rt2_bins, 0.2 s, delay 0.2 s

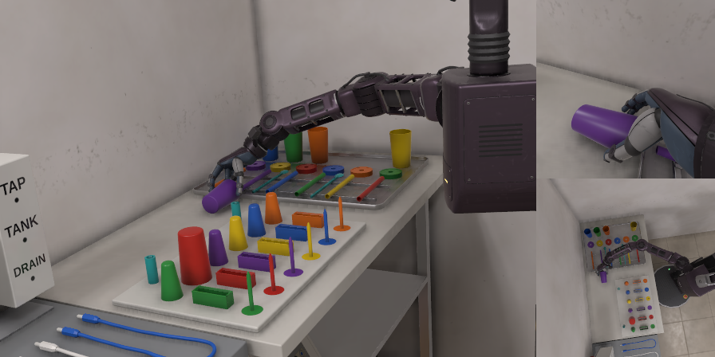R 617 -410 35, 20 53 -83, 94 -35 0, 62, tips 13 -2 105, 20 73 105, 5 73 105, -9 35 47, -18 35 43. Base. Camera 226 1197 555, 16 -94 -29, -99 -14 -9

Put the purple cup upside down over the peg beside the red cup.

0 129 131 132 103 139 127 18 128 128 128 128 128 128 128 128 128 128 128 128 128 128 128 128 128 128
